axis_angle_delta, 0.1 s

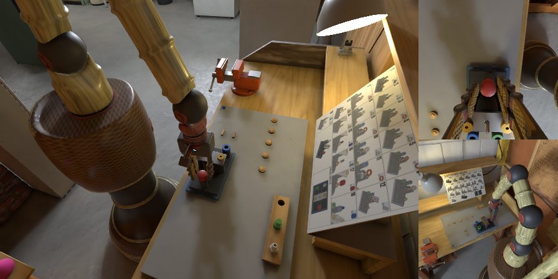R 316 -360 901, -1 0 -100, -81 58 1, 38. Base. Camera 244 -775 1522, 17 65 -74, 94 -34 -8

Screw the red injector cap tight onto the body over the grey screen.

position: 0.0 0.0 -0.1; rotation: 0.00 -0.02 1.00 26.0
base: 0.0 0.0 0.0
